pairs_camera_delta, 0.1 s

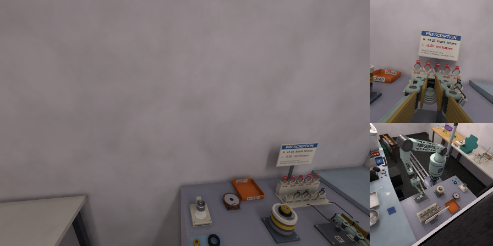R 715 437 667, -12 -35 93, 99 -4 11, 18. Camera 757, 0 -94 -34

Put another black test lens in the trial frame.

position x=+0 y=+0 z=+0 rotation rx=-0.1 ry=+0.0 rz=+0.0 grip=+16
